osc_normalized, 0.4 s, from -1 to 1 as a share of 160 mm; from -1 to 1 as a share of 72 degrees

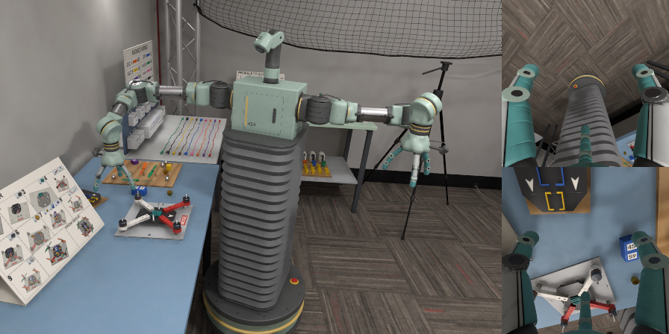R 402 -509 103, -3 2 -100, -85 53 4, 142, tips 0 -82 146, 71 41 146, -71 41 146. L 204 578 304, 0 0 -100, 99 15 0, 142, tips 0 82 147, 71 -41 147, -71 -41 147. Base. Camera 1488 427 810, -87 -29 -41, -34 94 6

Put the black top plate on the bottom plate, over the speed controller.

[0.131, -0.386, -0.065, 0.001, -0.005, 0.014, -1.00, 0.000, 0.000, 0.000, 0.000, 0.000, 0.000, 0.000, 0.000, 0.000, 0.000, -0.002, 0.001, 0.000, 0.000, 0.000, -1.00, 0.000, 0.000, 0.000, 0.000, 0.000, 0.000, 0.000, 0.000, 0.000, 0.000, 0.000, 0.000]
